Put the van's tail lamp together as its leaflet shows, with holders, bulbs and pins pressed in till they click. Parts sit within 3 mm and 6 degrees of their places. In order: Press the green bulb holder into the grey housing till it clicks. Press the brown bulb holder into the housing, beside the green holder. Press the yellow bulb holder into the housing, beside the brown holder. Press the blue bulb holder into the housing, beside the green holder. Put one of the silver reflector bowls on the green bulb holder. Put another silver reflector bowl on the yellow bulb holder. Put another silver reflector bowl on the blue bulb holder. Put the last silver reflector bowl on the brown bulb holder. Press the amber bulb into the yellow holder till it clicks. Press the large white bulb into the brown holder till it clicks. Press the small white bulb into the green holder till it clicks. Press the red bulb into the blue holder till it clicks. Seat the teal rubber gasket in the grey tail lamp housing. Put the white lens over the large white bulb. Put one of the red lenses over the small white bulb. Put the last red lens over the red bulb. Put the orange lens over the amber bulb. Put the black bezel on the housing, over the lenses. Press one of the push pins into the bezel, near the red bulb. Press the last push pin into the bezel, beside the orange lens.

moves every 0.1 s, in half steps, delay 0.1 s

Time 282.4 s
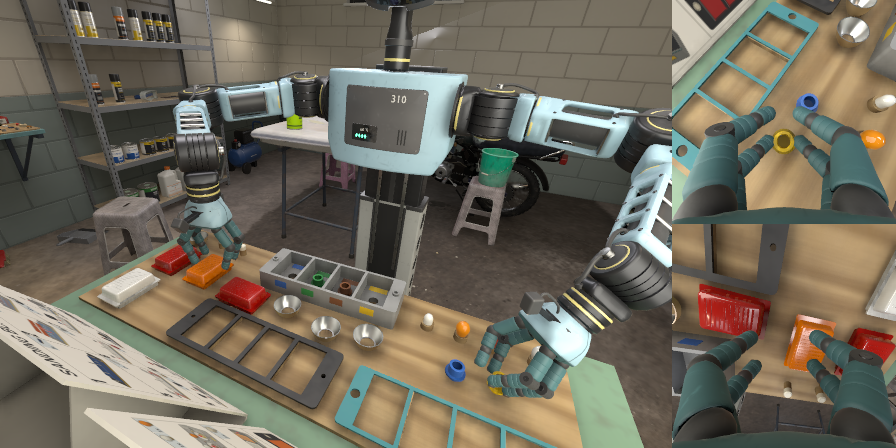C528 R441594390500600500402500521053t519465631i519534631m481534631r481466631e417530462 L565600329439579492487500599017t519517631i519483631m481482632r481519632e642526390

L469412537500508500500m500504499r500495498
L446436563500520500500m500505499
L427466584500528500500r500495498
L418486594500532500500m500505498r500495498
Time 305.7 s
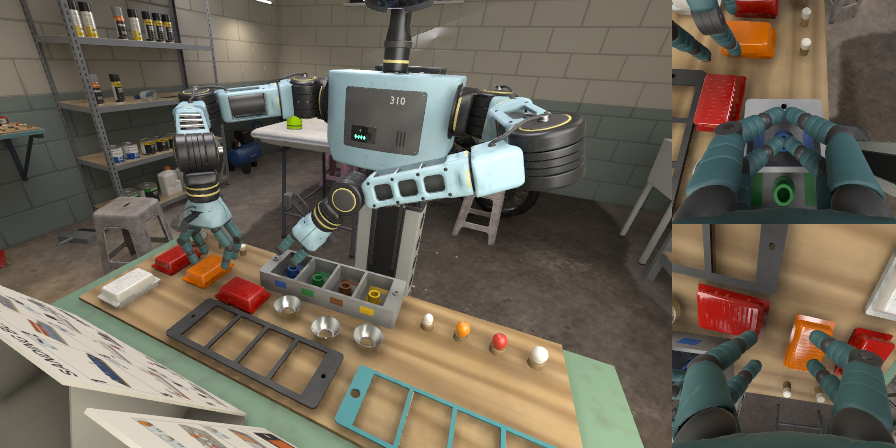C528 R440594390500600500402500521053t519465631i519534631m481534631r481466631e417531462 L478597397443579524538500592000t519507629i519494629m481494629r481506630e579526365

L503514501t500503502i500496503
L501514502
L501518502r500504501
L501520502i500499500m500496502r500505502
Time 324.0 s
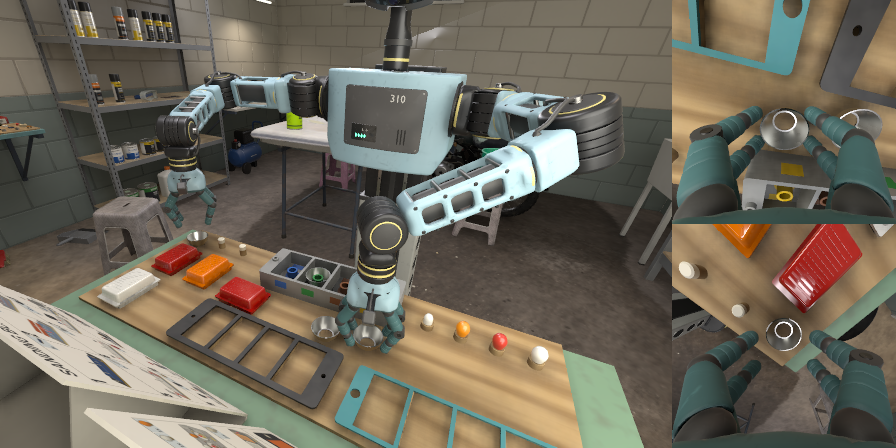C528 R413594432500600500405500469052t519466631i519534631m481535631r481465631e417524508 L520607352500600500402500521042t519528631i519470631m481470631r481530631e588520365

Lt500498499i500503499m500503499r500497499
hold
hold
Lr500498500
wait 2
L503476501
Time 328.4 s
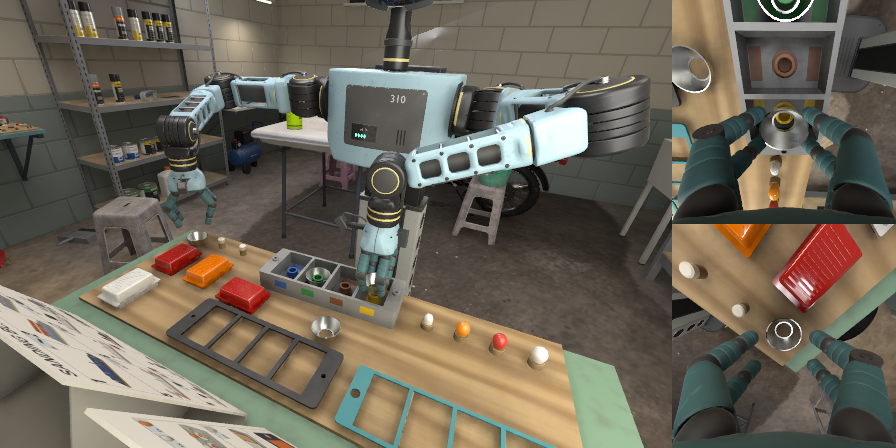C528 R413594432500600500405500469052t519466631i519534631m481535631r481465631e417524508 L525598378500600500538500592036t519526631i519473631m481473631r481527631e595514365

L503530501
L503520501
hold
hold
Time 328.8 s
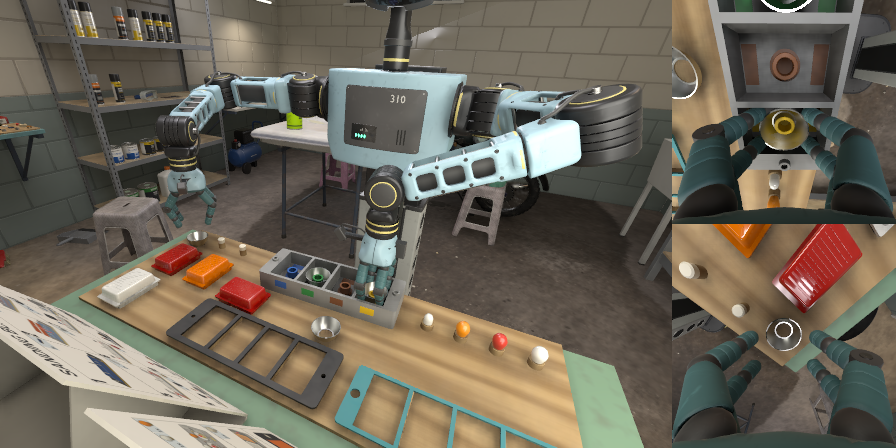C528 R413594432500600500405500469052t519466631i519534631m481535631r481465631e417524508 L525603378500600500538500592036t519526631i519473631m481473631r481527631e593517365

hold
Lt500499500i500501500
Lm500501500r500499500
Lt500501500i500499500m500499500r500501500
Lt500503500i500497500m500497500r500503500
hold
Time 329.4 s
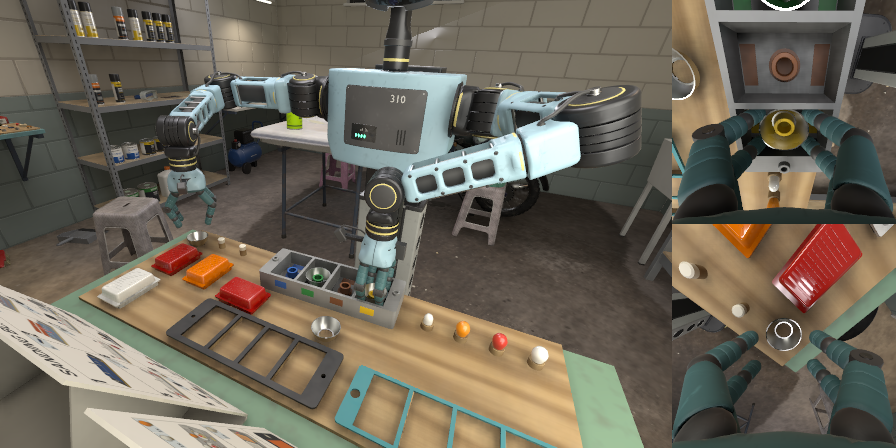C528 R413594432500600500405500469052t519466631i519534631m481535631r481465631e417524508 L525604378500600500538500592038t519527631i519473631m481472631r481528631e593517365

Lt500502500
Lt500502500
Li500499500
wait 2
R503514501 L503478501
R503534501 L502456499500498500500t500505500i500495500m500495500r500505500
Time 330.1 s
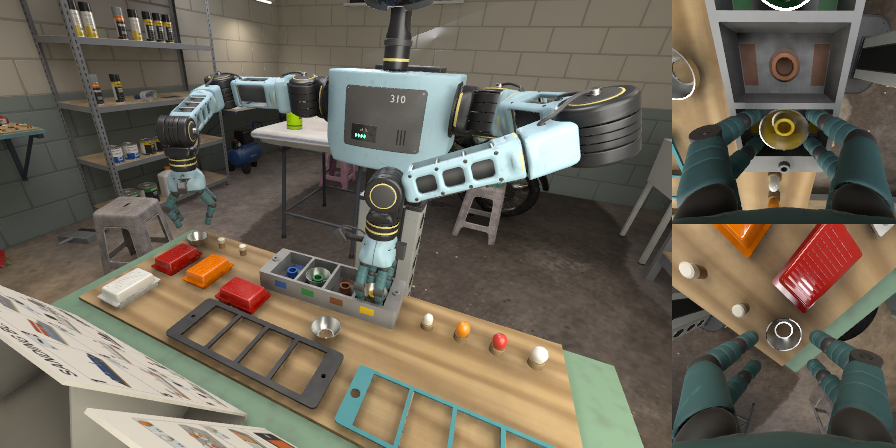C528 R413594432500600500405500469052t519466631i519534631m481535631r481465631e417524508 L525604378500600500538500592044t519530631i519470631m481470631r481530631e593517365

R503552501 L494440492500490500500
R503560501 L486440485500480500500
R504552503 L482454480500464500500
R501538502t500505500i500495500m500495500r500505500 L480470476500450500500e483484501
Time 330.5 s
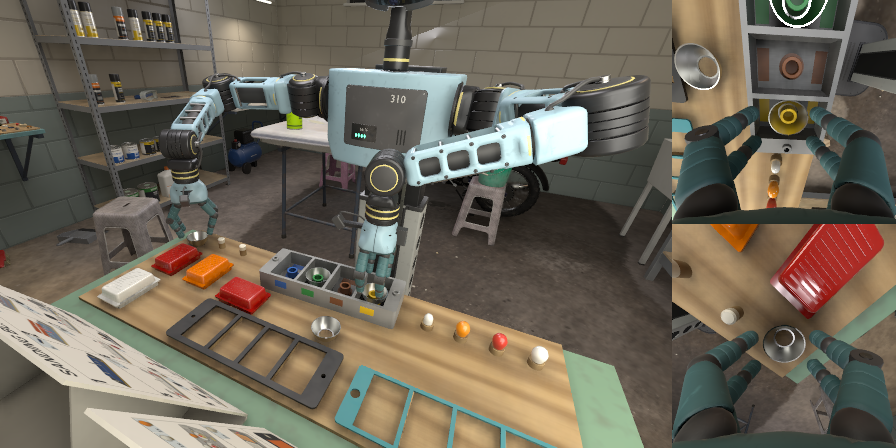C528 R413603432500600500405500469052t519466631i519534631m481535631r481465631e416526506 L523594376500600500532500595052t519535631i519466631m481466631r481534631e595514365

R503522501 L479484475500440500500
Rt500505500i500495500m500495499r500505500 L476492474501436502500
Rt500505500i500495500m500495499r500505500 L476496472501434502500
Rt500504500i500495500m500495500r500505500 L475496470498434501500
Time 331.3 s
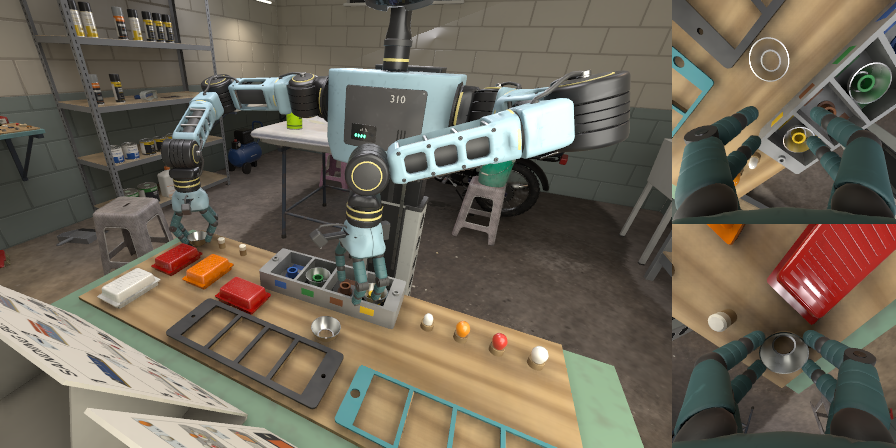C528 R413607432500600500405500469038t519473631i519528631m481528631r481472631e416526505 L514591366500600500460500592053t519535631i519466631m481466631r481535631e588513365

L472496469498436501500e468498502
L475498470498436501500e472500502
L476498472498436501500e470498503
L478500473499436503500e472502502
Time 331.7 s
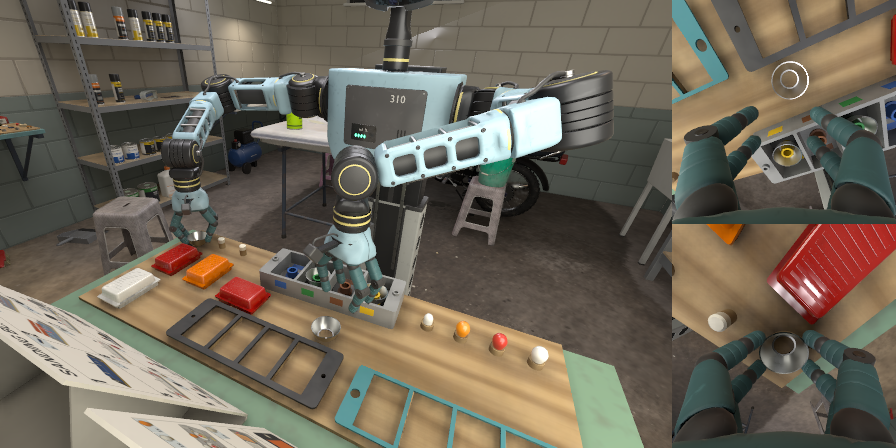C528 R413607432500600500405500469038t519473631i519527631m481528631r481472631e416526505 L510591362501600500433500574053t519535631i519466631m481466631r481535631e583513366

L477500475499438503500
L480504476498446501500
L484510481500464500500
L490518487
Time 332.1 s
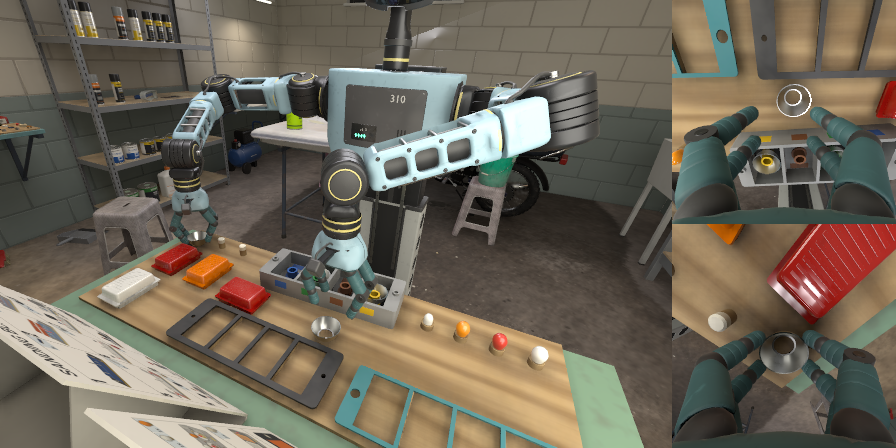C528 R413607432500600500405500469038t519473631i519527631m481528631r481472631e416526505 L505592357500600500409500542053t519535631i519466631m481466631r481535631e578513366

hold
L501508497498498501500
hold
L503500501
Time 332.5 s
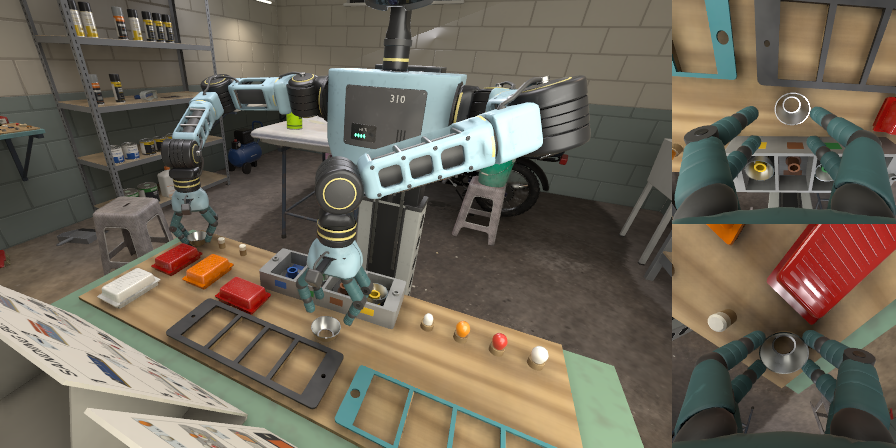C528 R413607432500600500405500469038t519473631i519527631m481528631r481472631e416526505 L504594355500600500407500538053t519535631i519466631m481466631r481535631e576515366

hold
hold
R503476501
R504452500
R510420498
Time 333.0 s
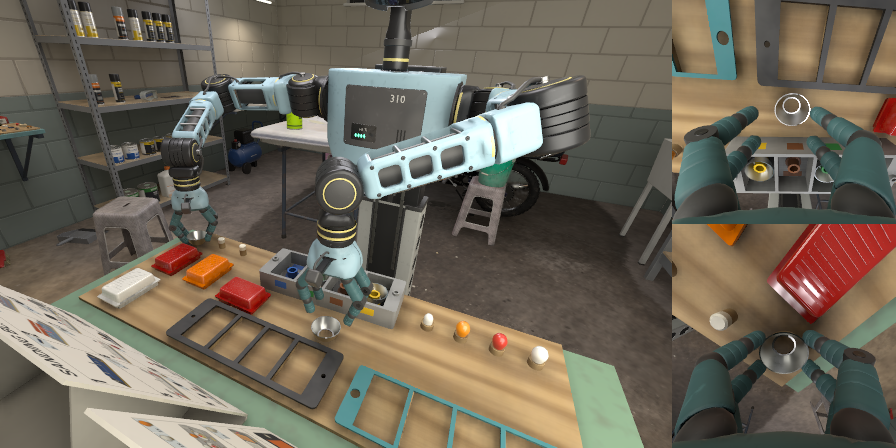C528 R413605432500600500405500469038t519473631i519527631m481528631r481472631e416526505 L504594355500600500407500538053t519535631i519466631m481466631r481535631e576515366

R521404492500498500500
R549416477500484500500
R580442460502470499500
R605472446502460499500
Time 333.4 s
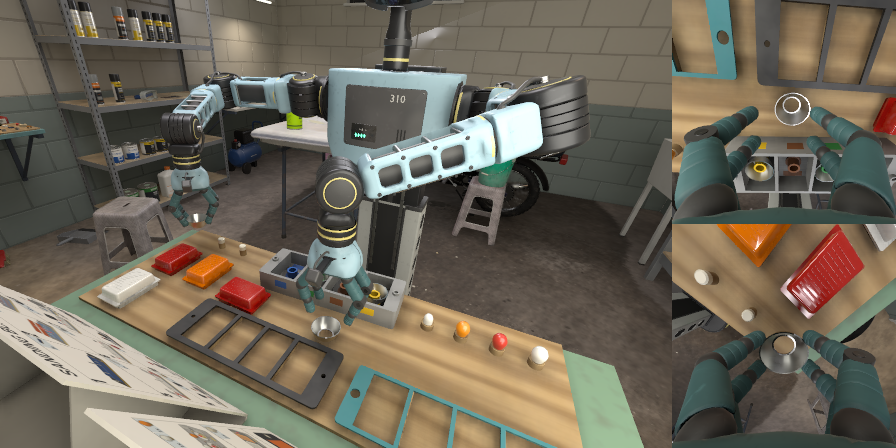C528 R416593431500600499406500467038t519473631i519527631m481528631r481472631e417524507 L504594355500600500407500538053t519535631i519466631m481466631r481535631e576515366

R615488439500456500500e480508416
R619498439500456500500e482506407
R619500439500456500500
R620500441500456500500
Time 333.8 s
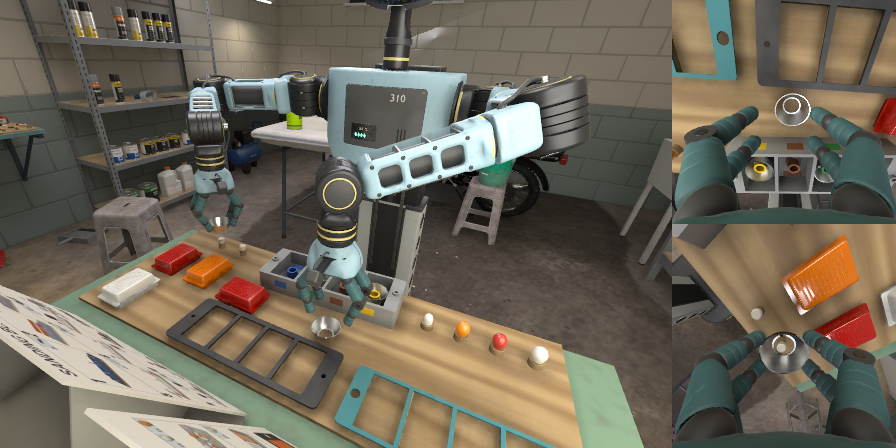C528 R433590421500600500416500445038t519473631i519527631m481528631r481472631e414526495 L504594355500600500407500538053t519535631i519466631m481466631r481535631e576514366

R620500441499458498500
R619500439499458498500
R619500439499458498500
R619500439499456498500e533510374
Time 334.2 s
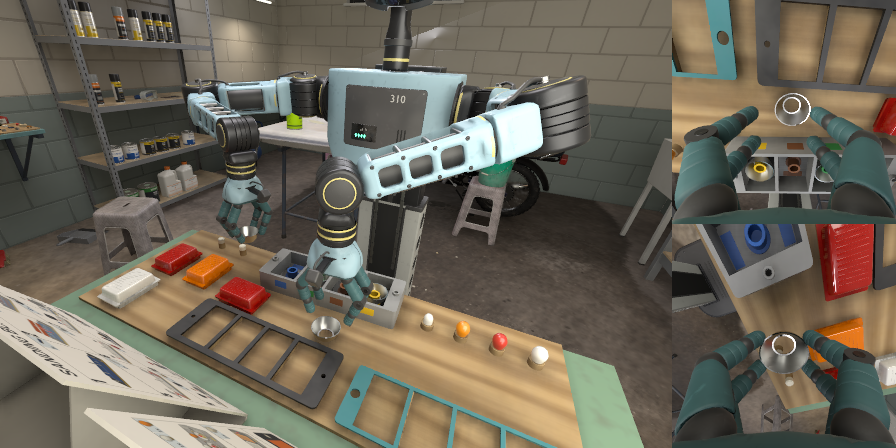C528 R455590409499600500435500424038t519473631i519527631m481528631r481472631e414528475 L504594355500600500407500538053t519535631i519466631m481466631r481535631e576515366

R618502440499458498500e540506379
R609502446499460498500
R593506454497464499500
R565512469497476499500
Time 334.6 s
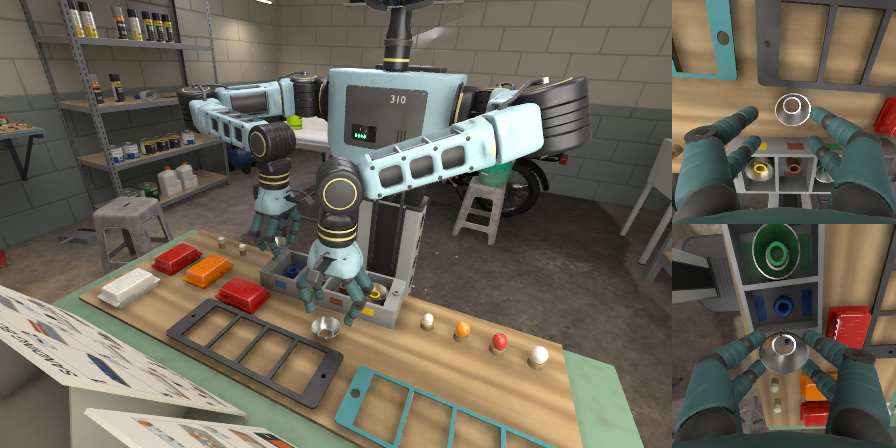C528 R474590399500600501455501411038t519473631i519527631m481528631r481472631e420529455 L504594355500600500407500538053t519535631i519466631m481466631r481535631e576515366

R538520482
R517516494
hold
hold
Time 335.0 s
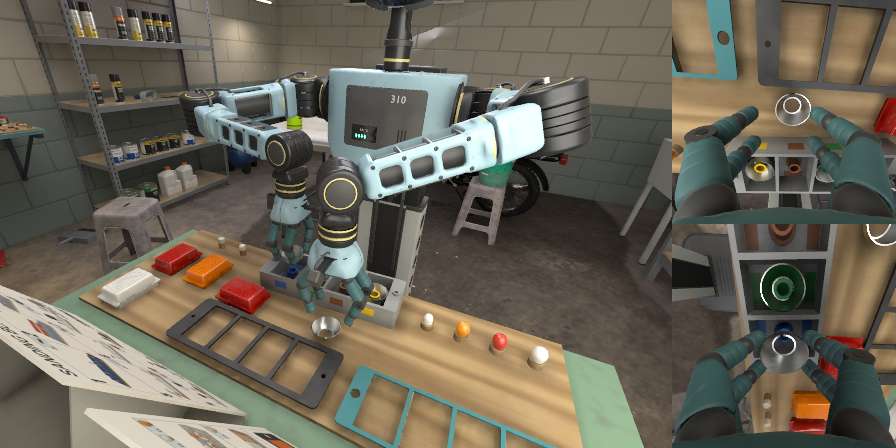C528 R481593396500600500462500407038t519473631i519527631m481528631r481472631e424531447 L504594355500600500407500538053t519535631i519466631m481466631r481535631e576515366

hold
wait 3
R499500503
hold
hold
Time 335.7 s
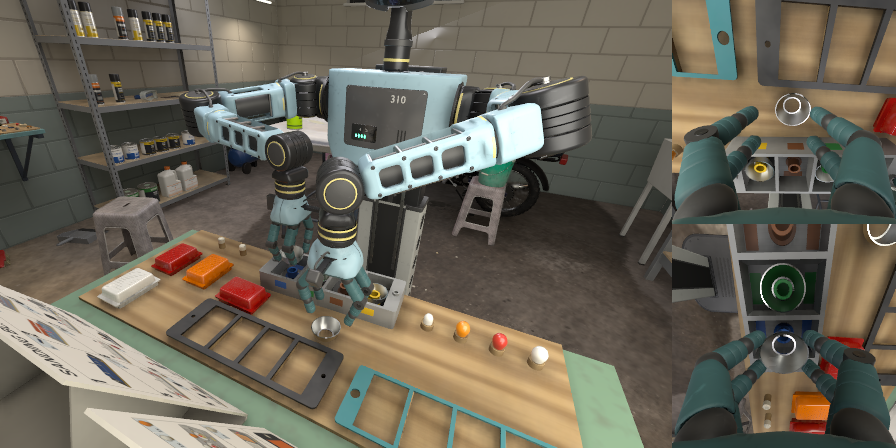C528 R481593396500600500462500408038t519473631i519527631m481528631r481472631e424531447 L504594355500600500407500538053t519535631i519466631m481466631r481535631e576515366

hold
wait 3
R501518502500498500500
R501534502
R501544502
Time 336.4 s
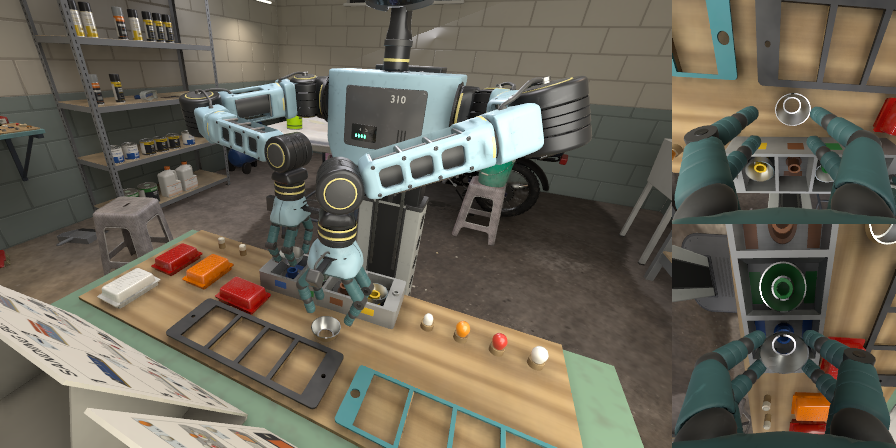C528 R481595396500600500462500407038t519473631i519527631m481528631r481472631e424531447 L504594355500600500407500538053t519535631i519466631m481466631r481535631e576515366

R501540502
R501534502
R501528502
R501520502
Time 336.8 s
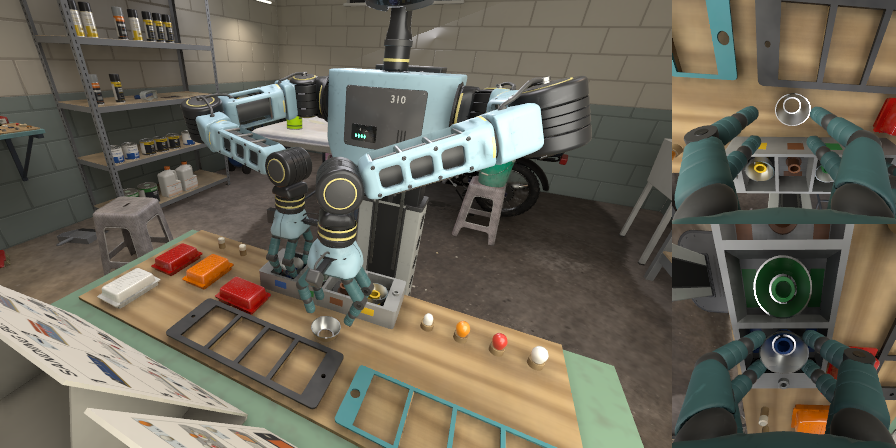C528 R481601396500600500463500407038t519473631i519527631m481528631r481472631e425534447 L504594355500600500407500538053t519535631i519466631m481466631r481535631e576515366

hold
R501502502
hold
hold
Ri500499500m500499500r500501500
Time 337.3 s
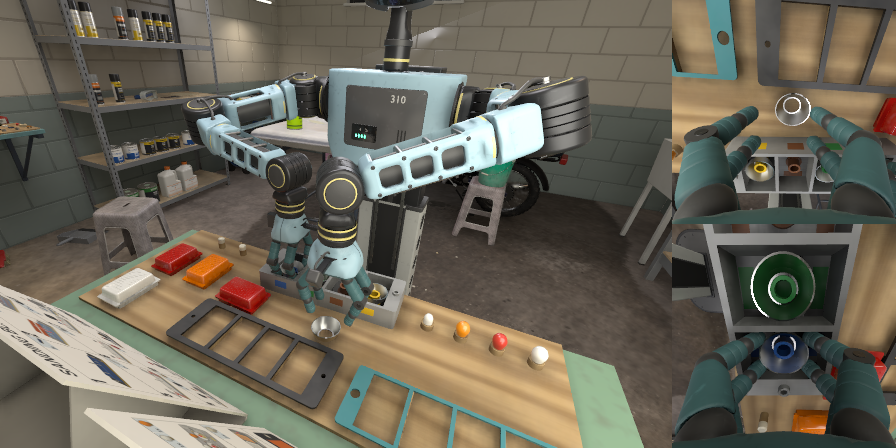C528 R481604396500600500463500407038t519473631i519527631m481527631r481472631e425536447 L504594355500600500407500538053t519535631i519466631m481466631r481535631e576515366

Ri500499500m500499500r500499500
Rt500498500i500502500m500502500r500498500
Rt500497500i500503500m500503500r500497500
hold
Rt500498500r500499500
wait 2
R503478501 L494516505
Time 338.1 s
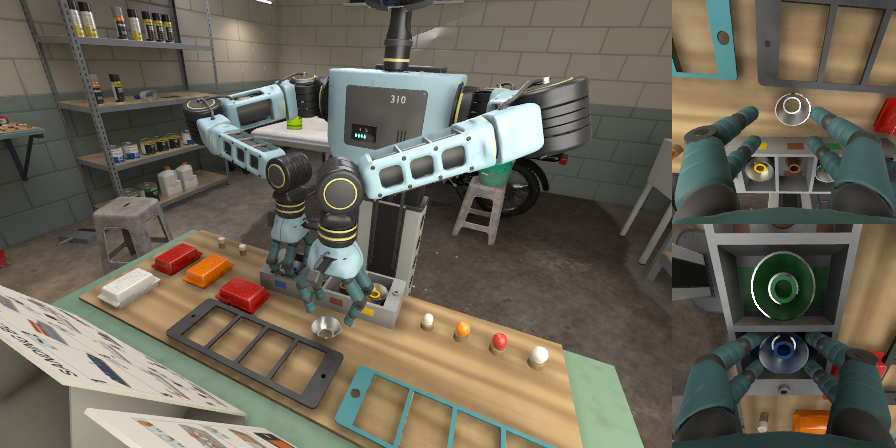C528 R481604396500600500463500407043t519470631i519530631m481530631r481470631e425535447 L504594355500600500407500538053t519535631i519466631m481466631r481535631e576515366

R498456501500502500500t500494500i500506500m500506500r500494500 L486534507
R481438498500510500500t500490500i500510500m500510500r500490500 L482554509
R458436496500522500500 L486562507
R430450489500540500500 L492556506
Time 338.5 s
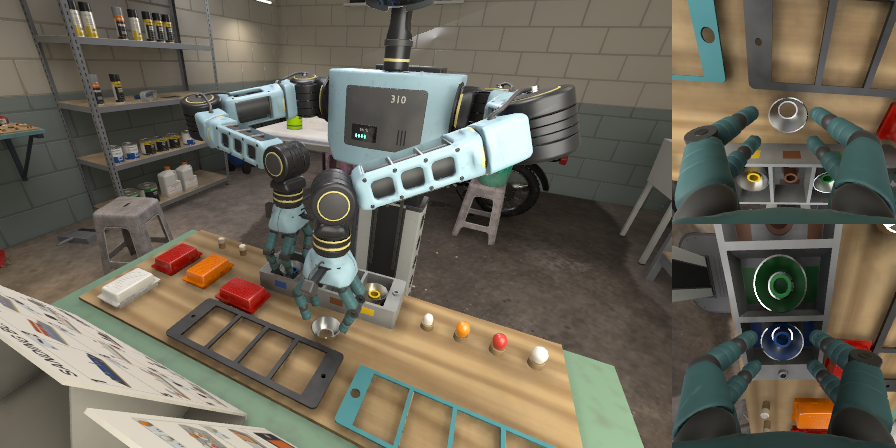C528 R480598396500600500461500408053t519465631i519534631m481534631r481465631e424533448 L502599356500600500407500538053t519535631i519466631m481466631r481535631e573517366

R407472487501554502500 L497542504t500495500i500505500m500505500r500495500
R392488483501562502500r500499500 L501526502
R385496482501566502500 Lt500495500r500495500
R382498481500566500500 Lt500495500i500505500m500505500r500495500
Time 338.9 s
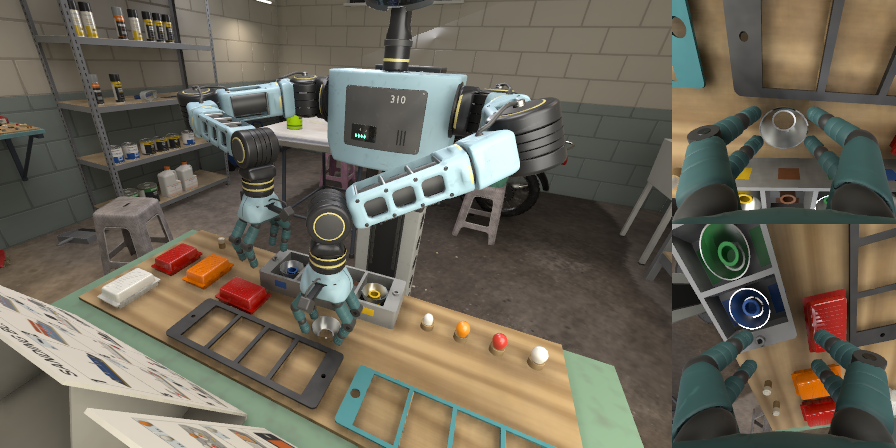C528 R463592393500600500434500425063t519460631i519539631m481540631r481460631e420530454 L501607356500600500407500538045t519531631i519469631m481469631r481531631e571522367

R382498481500566500500 Lt500495500i500505500m500505500r500495500
R380498481500566500500
R382498481499566503500 Lt500499500i500501500m500501500r500498500
R383498482499566503500 Li500501500m500501500
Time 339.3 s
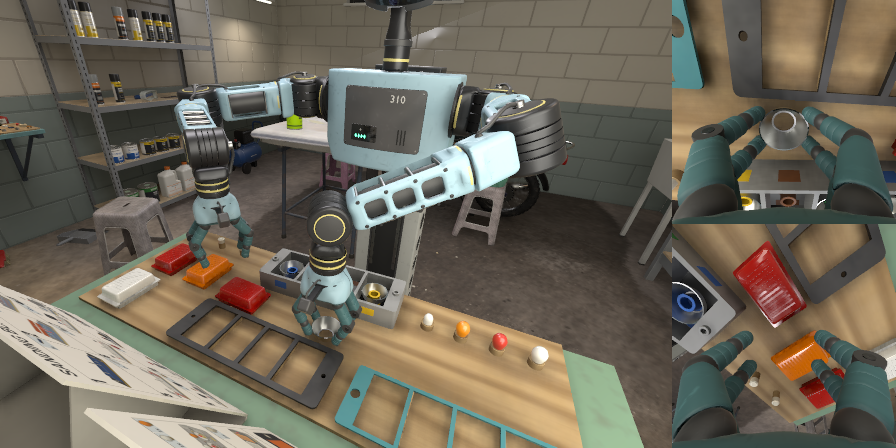C528 R443592389501600500411501455063t519460631i519540631m481540631r481460631e417530461 L501607356500600500407500538038t519526631i519473631m481473631r481528631e571522367

R383498482499566503500e498490501 Lt500501500
R383498482499566503500e501492493
R384498480499566503500
R384498480499566503500
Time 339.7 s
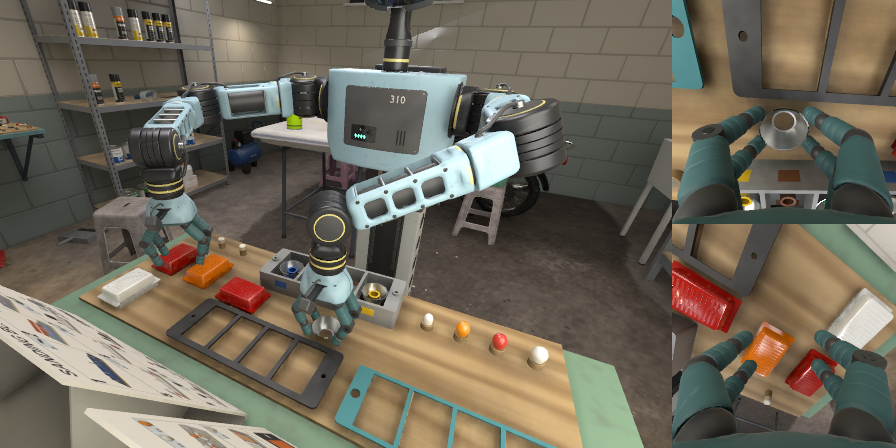C528 R423592386501600500400501493063t519460631i519540631m481540631r481460631e417529462 L501607356500600500407500538039t519527631i519473631m481472631r481528631e571522367

R387498481499566503500
R395500484499564503500
R411504485499556503500
R438512490499538503500
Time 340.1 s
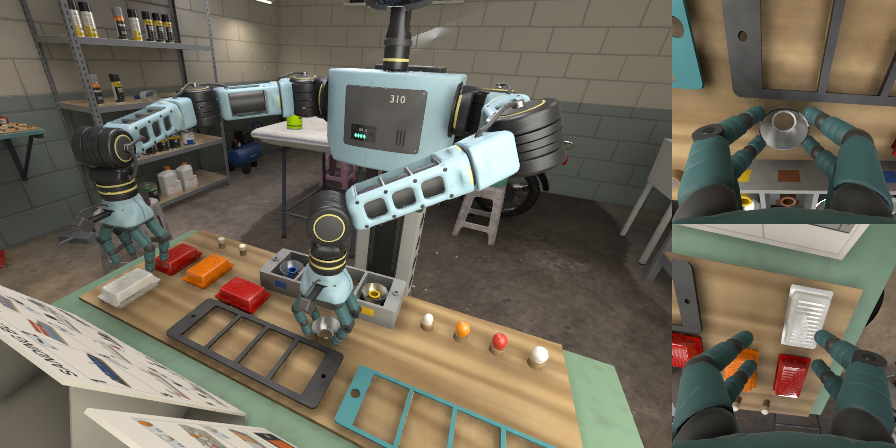C528 R404592383501600500405501530063t519460631i519540631m481540631r481460631e418529459 L501607356500600500407500538039t519527631i519473631m481473631r481528631e571522367

R464516495
R488514497
L504498503
hold
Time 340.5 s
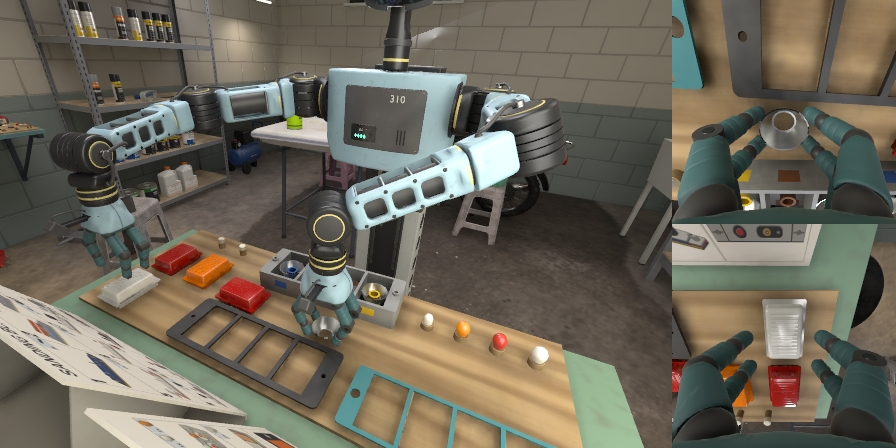C528 R397594382501600500409501542063t519460631i519540631m481540631r481460631e420530455 L501607356500600500407500538039t519527631i519473631m481473631r481528631e571522367

hold
R503498501
hold
L503486501
L503466501
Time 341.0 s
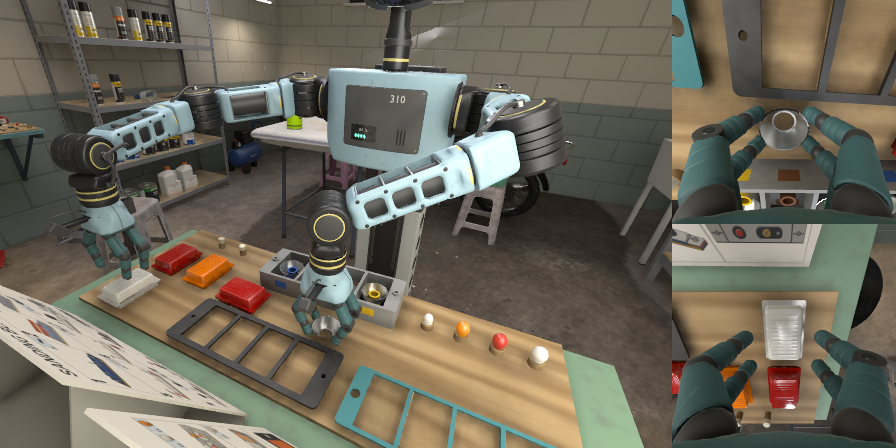C528 R397594381500600500409500542063t519460631i519540631m481540631r481460631e420530455 L501607356500600500407500538039t519527631i519473631m481473631r481528631e571522367

L503436505
L506410513500502500500
L509408520500514500500
L511432523500534500500
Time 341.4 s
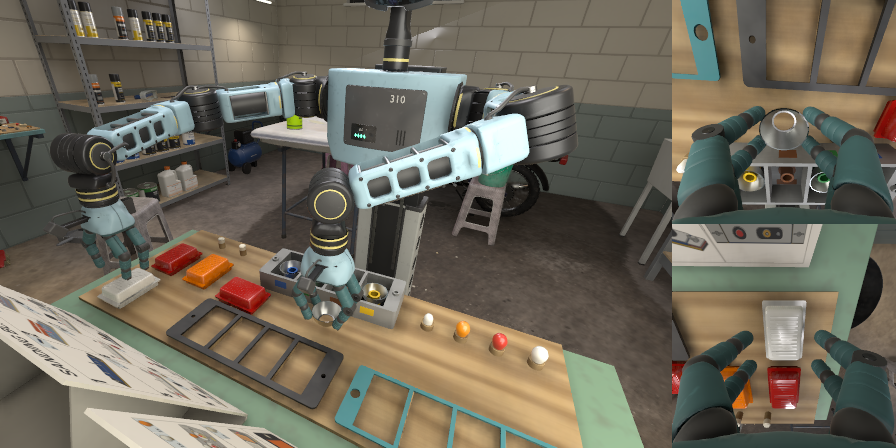C528 R397594381500600500409500542063t519460631i519540631m481540631r481460631e420530455 L501599357500600500407500538039t519527631i519473631m481473631r481528631e573518366

L513462527502554499500e512476501
L513482532502564499500e509488500
L515492535502568499500
L514498540500568500500
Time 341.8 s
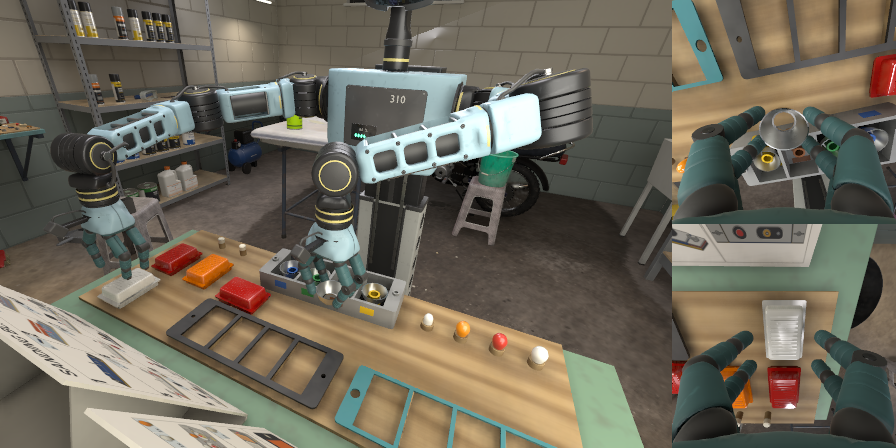C528 R397594381500600500409500542063t519460631i519540631m481540631r481460631e420530455 L503590362500600500423500564039t519527631i519473631m481473631r481528631e576512366

L517500541500568500500
L518500542500568500500
L518500542502568499500
L516500543500566500500
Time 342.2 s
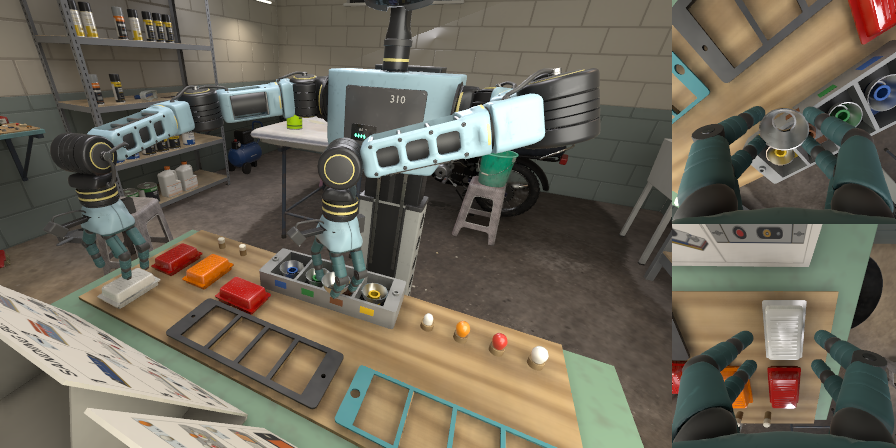C528 R397594381500600500409500542063t519460631i519540631m481540631r481460631e420530455 L505590369500600499454500589039t519527631i519473631m481473631r481528631e578512366

L516502543500566500500
L516502543500566500500
L517502541502568499500
L515502537502568499500e500500500
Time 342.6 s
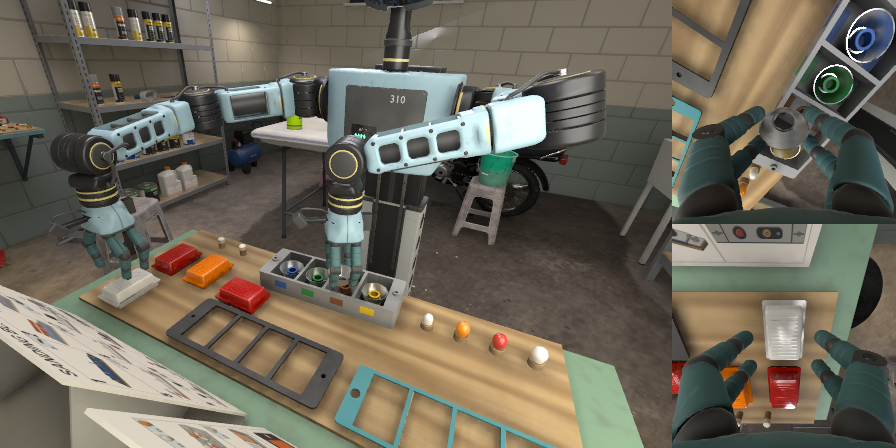C528 R397594381500600500409500542063t519460631i519540631m481540631r481460631e420530455 L507590376500600499491501600039t519527631i519473631m481473631r481528631e580512366

L515502535502566499500e500498500
L514504533500562500500
L512508530500550500500
L509516524500530500500
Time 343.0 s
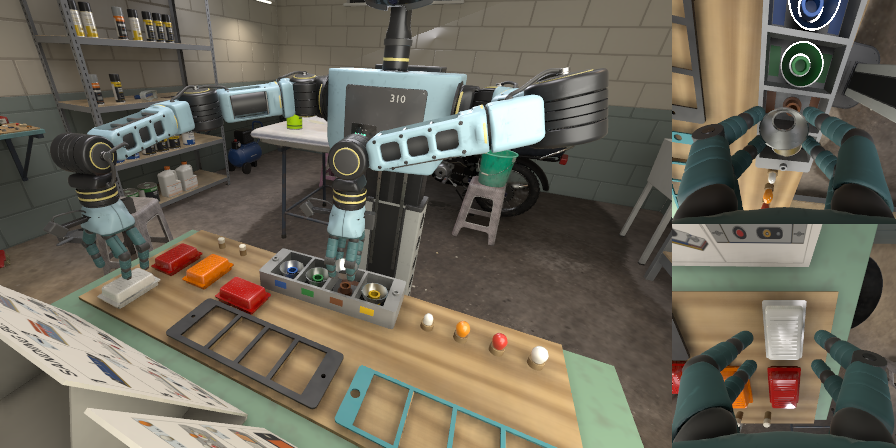C528 R397594381500600500409500542063t519460631i519540631m481540631r481460631e420530455 L509591381500600500529500596039t519527631i519473631m481473631r481528631e581512366

L508518516
hold
hold
hold
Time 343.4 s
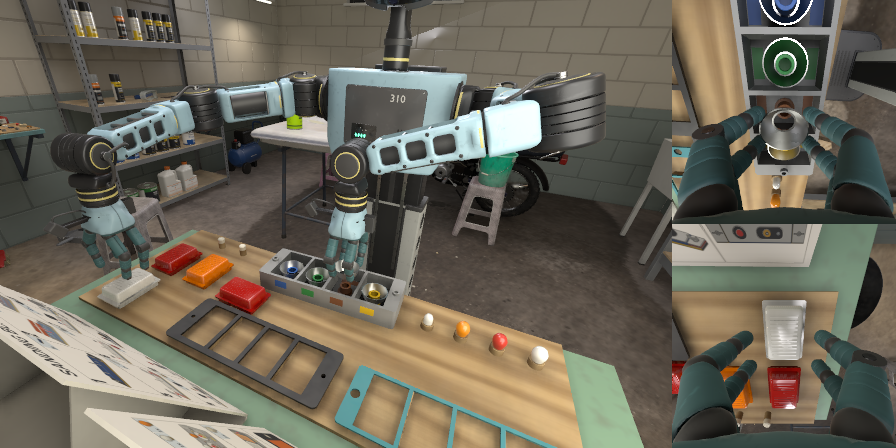C528 R397594381500600500409500542063t519460631i519540631m481540631r481460631e420530455 L510593384500600500538500593039t519527631i519473631m481473631r481528631e580513366

L503500501
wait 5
L503518501
L501536502
L501544502
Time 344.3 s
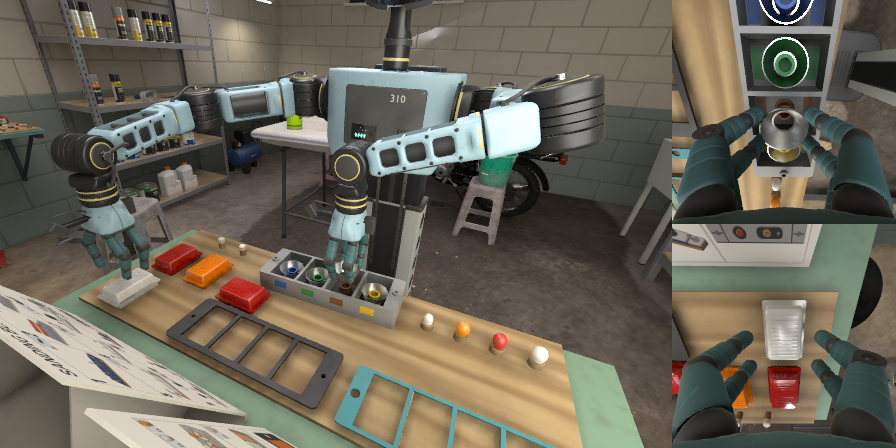C528 R397594381500600500409500542063t519460631i519540631m481540631r481460631e420530455 L510595384500600500538500593039t519527631i519473631m481473631r481528631e580514366

L501540502
L503534501
L504528503
L504520503
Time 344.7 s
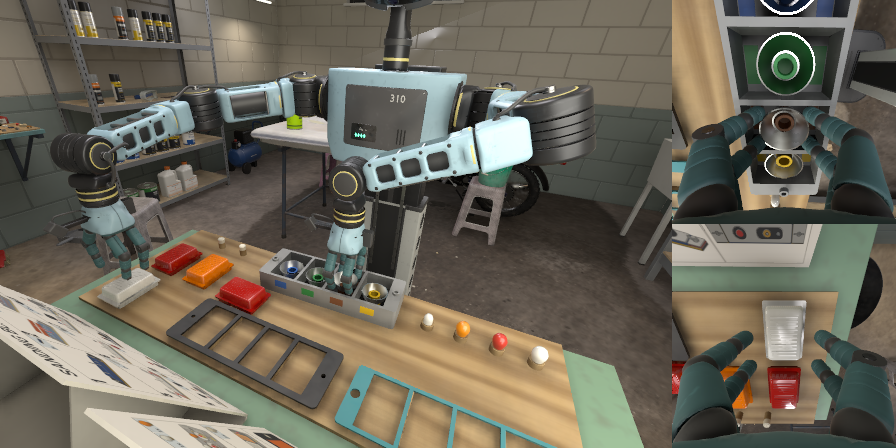C528 R397594381500600500409500542063t519460631i519540631m481540631r481460631e420530455 L510602384500600500538500593039t519527631i519473631m481473631r481528631e578517365

L503508501
L503502501
hold
hold
Lr500499500
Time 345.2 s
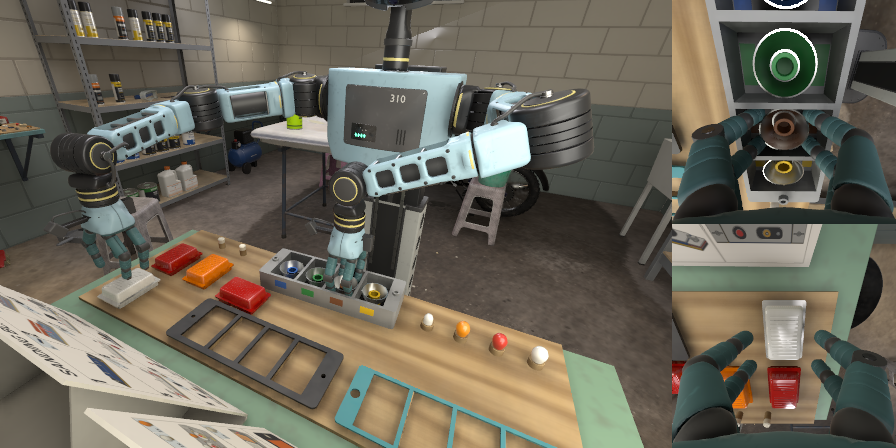C528 R397594381500600500409500542063t519460631i519540631m481540631r481460631e420530455 L510604384500600500538500593039t519527631i519473631m481473631r481528631e578519365

Lt500501500i500499500m500499500r500501500
Lt500503500i500498500m500498500r500502500
Li500497500m500497500r500502500
hold
Lr500501500
hold
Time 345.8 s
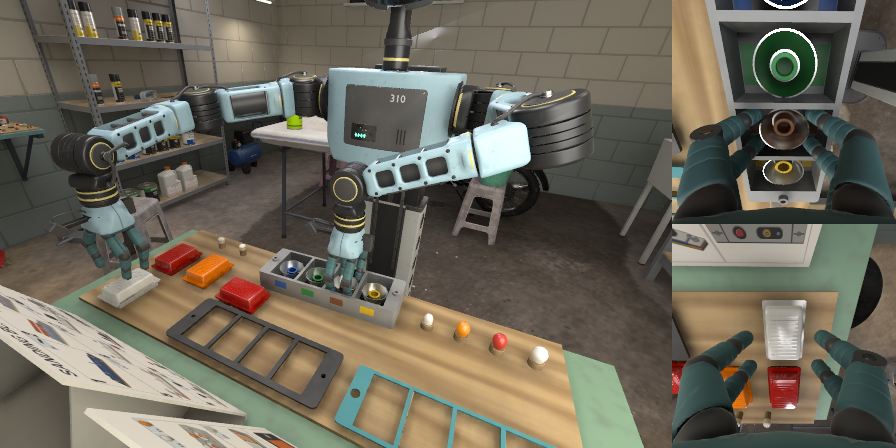C528 R397594381500600500409500542063t519460631i519540631m481540631r481460631e420530455 L510604384500600500538500593044t519530631i519470631m481470631r481530631e578519365

hold
L503478501
L506458499501500502500t500495500i500505500m500505500r500495500
L524436491502498508500
L549430477505496515500i500505500
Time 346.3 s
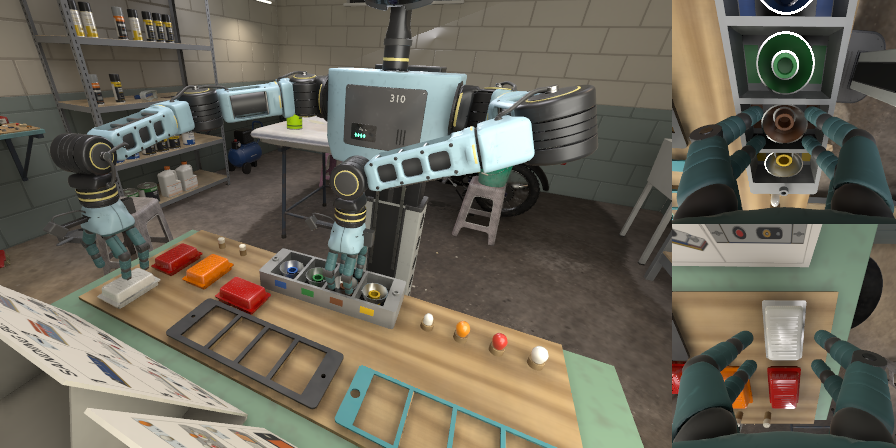C528 R397594381500600500409500542063t519460631i519540631m481540631r481460631e420530455 L510600384499600500538500593040t519528631i519472631m481472631r481528631e579517365

L579444460508494525500m500503500r500497500
L601464452511492532500i500501500m500501500r500499500e679500523
L614482446514490538500t500498500i500502500m500502500r500497500e692518546
L617488444514490540500t500499500i500501500m500501500r500499500
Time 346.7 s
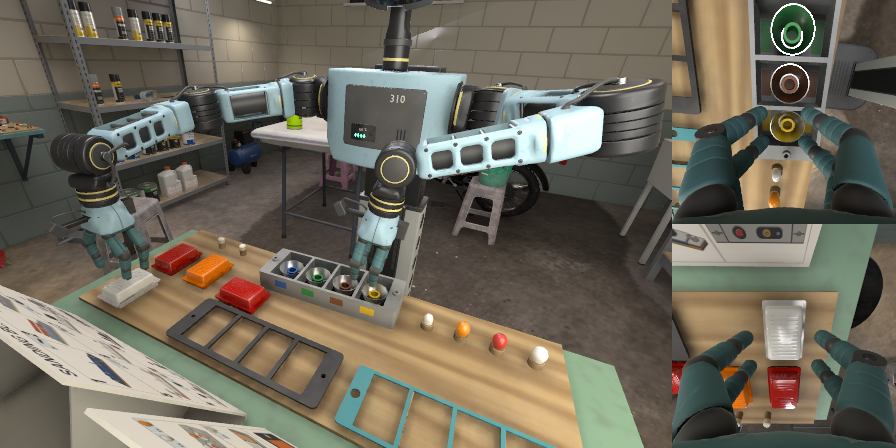C528 R397594381500600500409500542063t519460631i519540631m481540631r481460631e420530455 L523591377484599504534502594034t519525631i519475631m481475631r481525631e600514366

L619490443513488541500r500501500
L619492443513488541500r500501500
L617492444512488539500i500499500
L616494445512490539500
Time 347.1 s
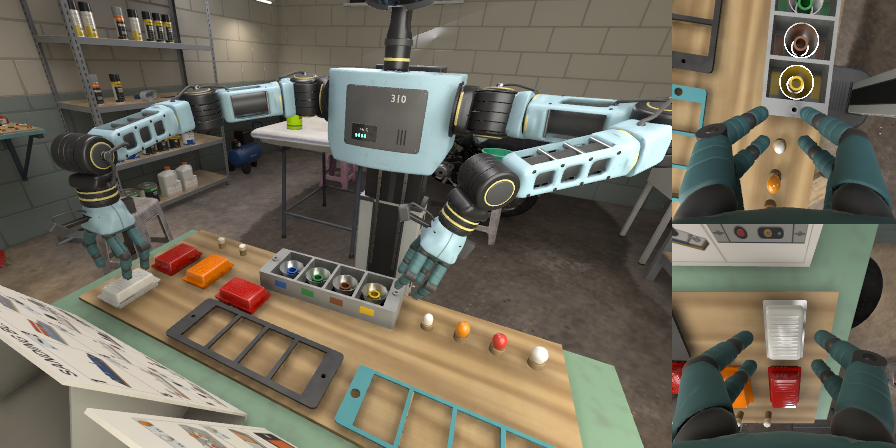C528 R397594381500600500409500542063t519460631i519540631m481540631r481460631e420530455 L542589368460591510528501596032t519524631i519476631m481476631r481524631e632520381

L606496448510490535500
L589502455510492531500
L561510471506494522500
L534516484
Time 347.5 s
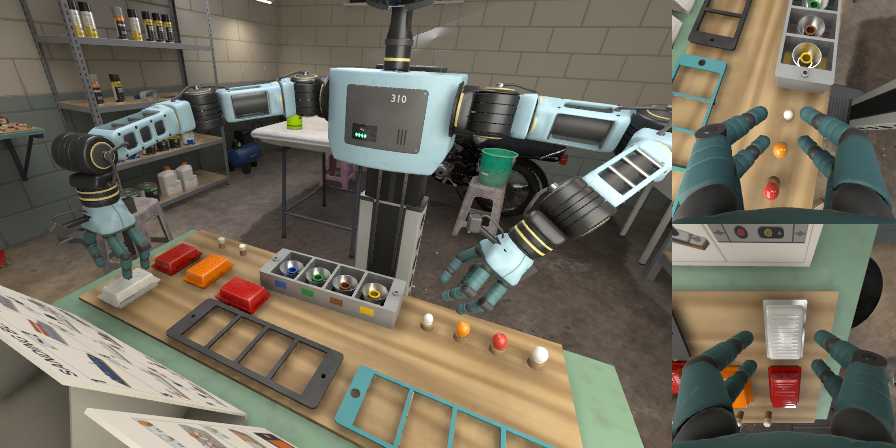C528 R397594381500600500409500542063t519460631i519540631m481540631r481460631e420530454 L558588359442581513522500598033t519524631i519475631m481476631r481524631e647525398

L515514495
hold
hold
L501500502
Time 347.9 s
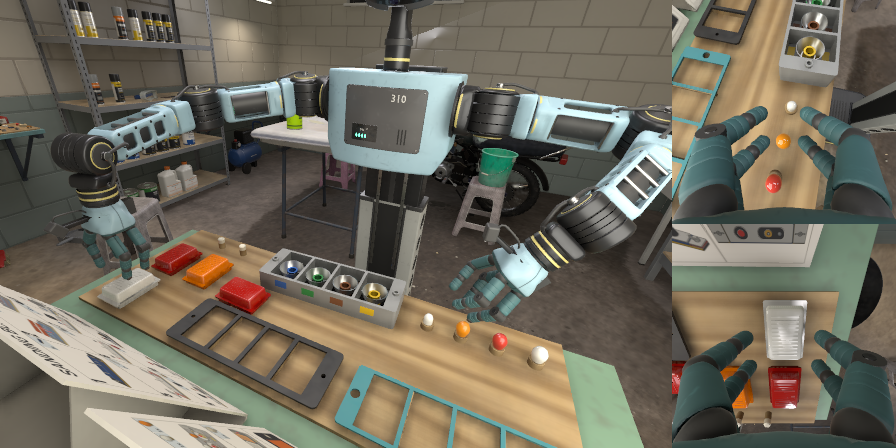C528 R397594381500600500409500542063t519460631i519540631m481540631r481460631e420530454 L561591358439579513521500598033t519524631i519475631m481476631r481524631e649525401

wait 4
L497498504
hold
hold
hold
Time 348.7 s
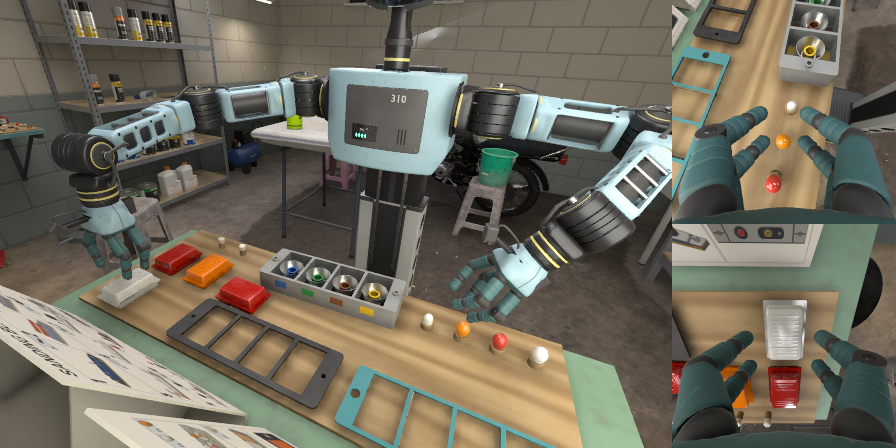C528 R397594381500600500409500542063t519460631i519540631m481540631r481460631e420530454 L561591358440579513521500598033t519524631i519475631m481476631r481524631e649525400

hold
L500514500
L500532500
L500548500
L500554500
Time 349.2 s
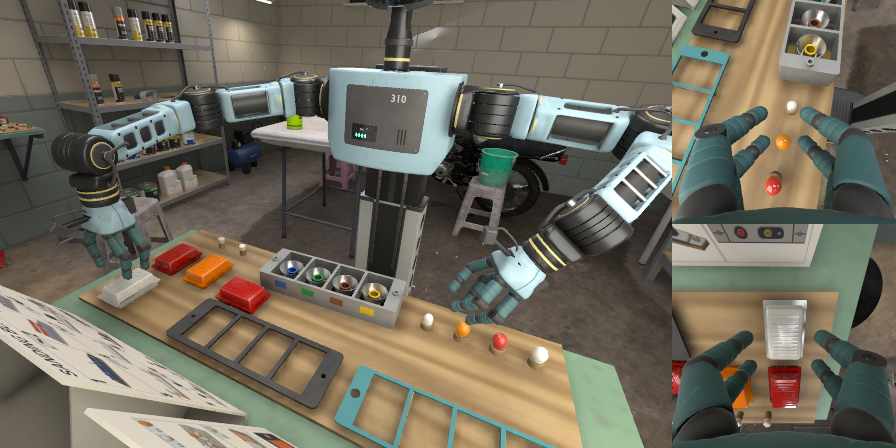C528 R397594381500600500409500542063t519460631i519540631m481540631r481460631e420530454 L561593358440579513521500598033t519524631i519475631m481476631r481524631e648525400

L501548502
L501536502
hold
L499508503
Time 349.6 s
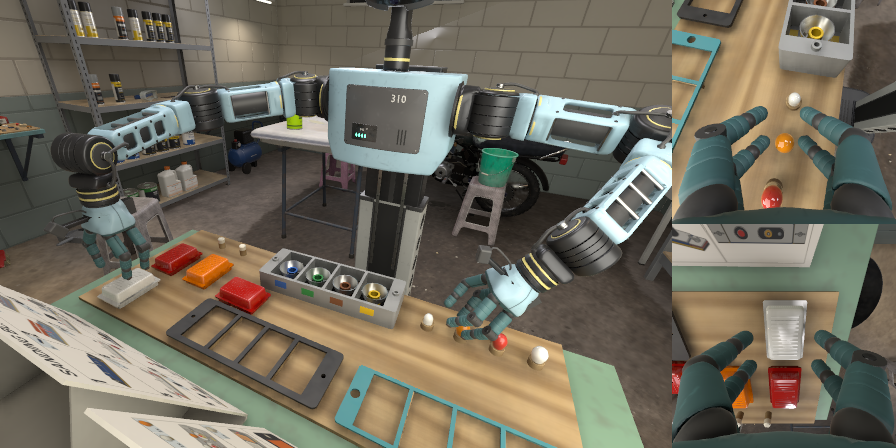C528 R397594381500600500409500542063t519460631i519540631m481540631r481460631e420530454 L561601357440579513521500598033t519524631i519475631m481476631r481524631e646526397

hold
Lt500495500i500505500m500505500r500495500
hold
Li500505500r500495500
